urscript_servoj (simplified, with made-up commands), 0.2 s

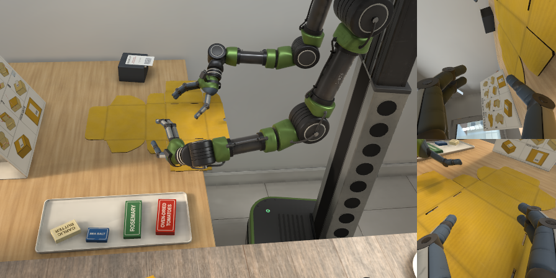R joints 0 -1 91 59 -86 13, 555 -50 61, 68 54 -49, 70 -68 21, 110, tips 0 -64 146, 12 63 147, -12 63 147. L joints 16 6 78 49 -56 -96, 637 171 93, 61 -79 0, 28 21 -94, 70, tips 0 44 146, 12 -43 146, -12 -43 146. Torso joints 721. Base. Camera 462 1388 1096, 0 -77 -64, -100 -4 5
right: servoj([-0.0029, -0.0222, 1.5868, 1.0300, -1.4945, 0.2192])
right: rq_move(33)
right: set_thumb([0.000, -0.064, 0.146])
right: set_index([0.012, 0.063, 0.147])
right: set_middle([-0.012, 0.063, 0.147])
left: servoj([0.2714, 0.1065, 1.3551, 0.8576, -0.9727, -1.6714])
left: rq_move(113)
left: set_thumb([0.000, 0.044, 0.146])
left: set_index([0.012, -0.043, 0.146])
left: set_middle([-0.012, -0.043, 0.146])
set_torso([0.721])
set_base([0.000, 0.000, 0.0000])

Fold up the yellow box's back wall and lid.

right: servoj([-0.0398, -0.0455, 1.5173, 1.1651, -1.4557, 0.1594])
right: rq_move(34)
left: servoj([0.2734, 0.3051, 1.0956, 0.8945, -1.0012, -2.1824])
left: rq_move(112)
left: set_thumb([0.000, 0.045, 0.146])
set_base([0.000, 0.000, -0.0004])
